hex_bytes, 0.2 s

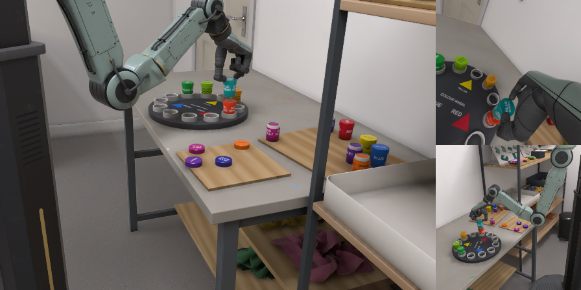R 52 338 1328, 1 100 0, 72 0 69, 21, tips 23 28 130, 23 82 131, 8 54 76, -13 51 68. Base. Camera 1273, 1 39 92, 100 -3 0

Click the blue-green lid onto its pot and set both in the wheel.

A6A7BA7E87FC7E4766F10800800800800800800800800800800800800800800800
